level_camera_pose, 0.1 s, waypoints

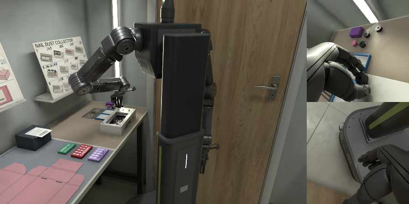R 343 889 1196, 29 82 49, -43 57 -70, 81, tips 13 -10 103, 18 89 104, 3 90 105, -11 90 102, -24 88 86. L -216 563 1376, 0 100 0, 55 0 -83, 24, tips 13 -21 105, 20 -58 105, 6 -58 106, -8 -34 55, -18 -33 50. Base. Camera 1400, 1 36 93, 100 -2 0
R586722549529582549457557430081t500500500i500500500m500500500r500500500l500500500 L446641594500600500555500417024t500500500i500500500m500500500r500500500l500500500 B500500500

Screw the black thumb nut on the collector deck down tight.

L446641594500600499553500415013t500495500i500506500m500506500r500500499l501501499
